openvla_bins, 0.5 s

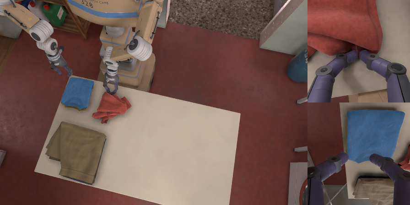R -503 -162 1169, -5 46 89, 97 23 -6, 33, tips 0 -25 146, 0 25 146. L -272 -66 1313, -20 72 67, -93 -34 9, 0, tips 0 8 146, 0 -7 147. Base. Camera 1263, 0 -27 -96

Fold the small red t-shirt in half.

128 128 128 128 128 128 67 128 128 128 128 128 128 131 115 106 128 128 128 0 128 140 137 128 113 144 128 128 128
